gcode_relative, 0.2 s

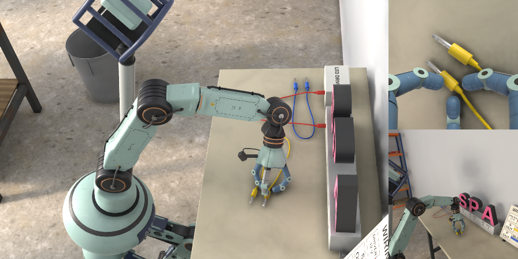R 500 33 869, 1 -53 -85, 0 85 -53, 25, tips 0 -21 133, 17 11 133, -18 10 133. Base. Camera 813 -894 2227, -33 60 -73, 93 35 -14

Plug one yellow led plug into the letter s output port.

G91 G1 X0.0 Y0.0 Z0.0 A0.0 B0.0 C0.0 S26.0
M100 (index) 0.0 -1.0 0.5
